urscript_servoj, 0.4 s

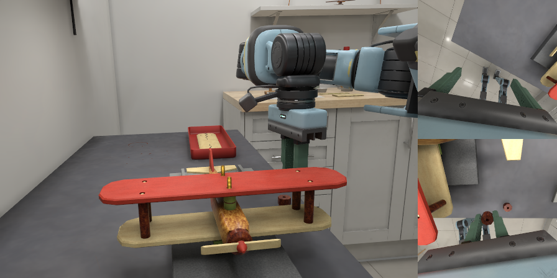R joints 131 57 -90 136 -82 91 82, 371 -219 89, 0 0 -100, -5 -100 0, 25. L joints 145 41 -90 112 -68 97 -108, 444 169 203, 0 0 -100, 0 -100 0, 110. Torso joints 323. Base. Camera 713 254 288, -35 -91 -22, -93 36 -3
servoj([2.2848, 0.9938, -1.5763, 2.3687, -1.4358, 1.5927, 1.4255]) # right
rq_move(198) # right
servoj([2.5368, 0.7239, -1.5666, 1.9622, -1.1928, 1.6994, -1.8766]) # left
rq_move(0) # left
set_torso([0.323])
set_base([0.000, 0.000, 0.0000])

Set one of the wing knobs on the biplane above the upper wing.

servoj([2.3292, 0.8499, -1.4698, 2.1648, -1.3343, 1.6990, 0.6288]) # right
rq_move(211) # right
servoj([2.5352, 0.7241, -1.5687, 1.9631, -1.1943, 1.6973, -1.8768]) # left
set_torso([0.324])
set_base([0.000, 0.000, 0.0001])
